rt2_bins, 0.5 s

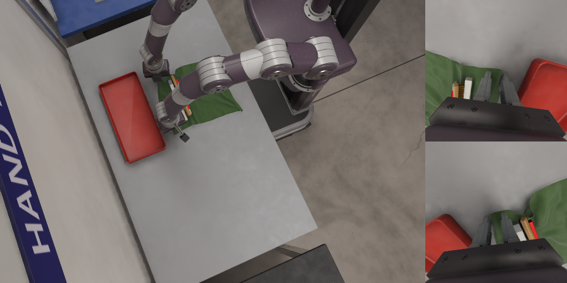R 505 -97 13, 1 1 -100, -96 29 -1, 25. L 524 114 13, -1 0 -100, 100 8 -1, 24. Base. Camera 514 528 1462, -7 -21 -98, -93 38 -1

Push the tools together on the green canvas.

0 129 128 128 128 128 130 198 127 128 127 128 128 128 191 128 128 128
